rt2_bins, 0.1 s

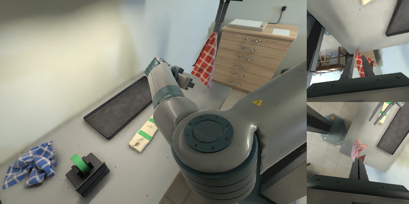R 485 -24 1149, 7 -1 -100, 94 32 6, 2. L 491 201 964, -9 -78 -62, 99 -12 0, 30. Base. Camera 252 743 1378, 48 -56 -67, -79 -62 -5

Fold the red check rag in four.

0 128 128 128 128 129 136 255 129 125 127 127 127 125 196 128 128 128
